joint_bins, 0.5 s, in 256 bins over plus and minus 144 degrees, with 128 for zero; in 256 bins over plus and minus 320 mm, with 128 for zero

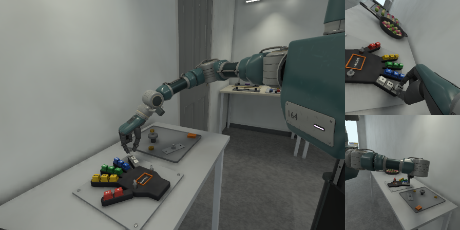R joints 84 67 -102 100 82 -32 3, 570 -239 69, 7 5 -100, 84 54 8, 2, tips 15 34 124, 16 58 126, 7 45 63, -10 42 56, -22 42 51. Torso joints 720. Base. Camera 385 355 407, 2 -95 -31, -100 -1 -3

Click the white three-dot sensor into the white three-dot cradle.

127 128 128 128 125 129 132 1 128 128 128 128 128 128 128 128 128 128 128 128 128 128 128 128 128 128 128
